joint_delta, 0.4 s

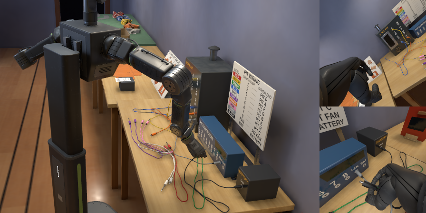R joints 53 83 -121 102 -4 -43 -156, 322 -514 98, 59 19 -78, -9 -95 -30, 2, tips 15 27 91, 16 46 92, 5 38 53, -8 36 47, -19 35 43. L joints -50 34 59 132 95 -60 -39, 299 399 345, 31 -14 -94, -85 40 -34, 13, tips 14 -21 90, 14 -57 92, 5 -36 62, -8 -34 55, -18 -33 50. Torso joints 933. Base. Camera -831 -1379 994, 64 65 -42, 73 -68 5

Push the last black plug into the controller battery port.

R506379470265761610526498t502517490i503484489m500500501r500500500l500500500 L500499499499500500498499t500500500i500500500m500500500r500500500l500500500 B500500500
